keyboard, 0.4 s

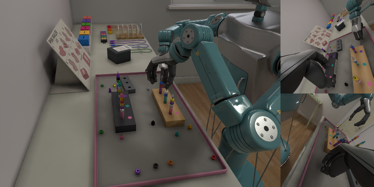R 136 506 932, -1 100 -1, -18 -1 -98, 9, tips 15 34 124, 24 57 126, 6 58 125. L 81 356 635, -3 100 2, 77 4 -64, 40, tips 15 -19 124, 23 -75 125, 7 -74 125. Base. Camera 547, 1 54 84, 100 -3 0

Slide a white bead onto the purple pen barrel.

R> a10 r69 s44 e4 x9 L> a89 r8 s29 i1 q6 j2
